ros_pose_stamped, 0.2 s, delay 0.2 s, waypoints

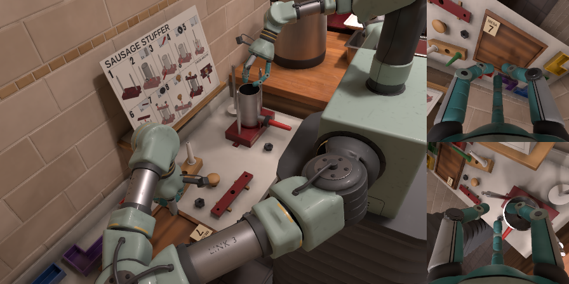R 478 -322 259, 20 56 -80, -5 -81 -58, 34, tips 0 -26 146, 22 13 146, -21 12 146. L 410 256 257, 12 -8 -99, -77 62 -14, 17, tips 0 17 146, 14 -9 146, -14 -8 146. Base. Camera 1 602 921, 43 -60 -68, -85 -51 -10
right_pose: {position: {x: 0.4779, y: -0.3220, z: 0.2592}, orientation: {x: -0.947, y: 0.053, z: -0.090, w: 0.303}}
right_gripper: {position: 0.0343}
right_thumb: {thumb_x: 0.0000, thumb_y: -0.0258, thumb_z: 0.1457}
right_index: {index_x: 0.0218, index_y: 0.0126, index_z: 0.1456}
right_middle: {middle_x: -0.0212, middle_y: 0.0122, middle_z: 0.1459}
left_pose: {position: {x: 0.4096, y: 0.2562, z: 0.2566}, orientation: {x: -0.431, y: 0.899, z: -0.061, w: 0.040}}
left_gripper: {position: 0.0170}
left_thumb: {thumb_x: 0.0000, thumb_y: 0.0166, thumb_z: 0.1465}
left_index: {index_x: 0.0141, index_y: -0.0085, index_z: 0.1462}
left_middle: {middle_x: -0.0140, middle_y: -0.0085, middle_z: 0.1464}
base: {forward: 0.0000, left: 0.0000, turn_left: 0.000}

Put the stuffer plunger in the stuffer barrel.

right_pose: {position: {x: 0.5636, y: -0.3873, z: 0.2692}, orientation: {x: -0.992, y: -0.064, z: -0.037, w: 0.100}}
right_gripper: {position: 0.0353}
right_thumb: {thumb_x: 0.0000, thumb_y: -0.0262, thumb_z: 0.1462}
right_index: {index_x: 0.0226, index_y: 0.0129, index_z: 0.1465}
right_middle: {middle_x: -0.0224, middle_y: 0.0129, middle_z: 0.1468}
left_pose: {position: {x: 0.4094, y: 0.2567, z: 0.2568}, orientation: {x: -0.431, y: 0.899, z: -0.067, w: 0.045}}
left_gripper: {position: 0.0159}
left_thumb: {thumb_x: 0.0000, thumb_y: 0.0158, thumb_z: 0.1465}
left_index: {index_x: 0.0138, index_y: -0.0082, index_z: 0.1465}
left_middle: {middle_x: -0.0137, middle_y: -0.0081, middle_z: 0.1467}
